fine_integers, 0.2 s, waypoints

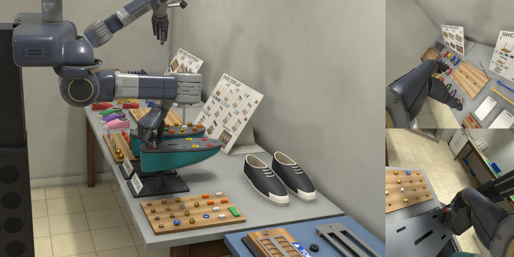R 345 -28 155, -4 -3 -100, -78 -62 5, 5, tips 17 32 106, 18 60 107, 7 43 72, -10 41 65, -21 39 58. L 539 559 429, -1 0 -100, -34 -94 1, 96, tips 15 12 123, 21 -106 124, 4 -106 125, -13 -107 122, -28 -104 102. Base. Camera -42 -1451 753, 33 88 -33, 94 -33 6
34489,-2822,15547,27827,-13504,-350,478,1737,3170,10598,1820,5969,10723,658,4328,7237,-956,4057,6460,-2108,3894,5804,53917,55919,42860,30890,-5488,-75,9600,1506,1198,12309,2108,-10567,12423,400,-10621,12529,-1252,-10688,12155,-2814,-10439,10221,0,0,0

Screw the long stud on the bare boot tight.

34507,-2714,15498,25316,-17816,-471,0,1837,4070,10198,2020,5069,10323,658,4328,6937,-956,4057,6160,-2008,3894,5504,53943,55926,42855,30881,-5510,-67,9600,1506,1198,12309,2108,-10567,12423,400,-10621,12529,-1252,-10688,12155,-2814,-10439,10221,2,4,-1
